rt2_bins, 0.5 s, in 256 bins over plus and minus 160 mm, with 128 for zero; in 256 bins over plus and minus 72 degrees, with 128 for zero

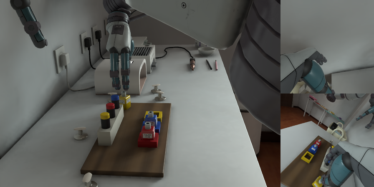R 555 -344 111, 2 4 -100, 36 93 5, 42, tips 21 27 153, 33 89 155, 9 89 154. L 819 -22 310, 0 0 -100, -100 0 0, 119, tips 22 14 152, 30 -130 154, 6 -130 154. Camera 702 543 408, -20 -91 -35, -97 23 -4

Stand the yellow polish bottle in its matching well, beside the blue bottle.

0 130 103 117 128 128 127 166 128 128 128 128 128 128 128 128 128 128 128 128 128 128 128 0 128 128 128 128 128 128 128 128 128
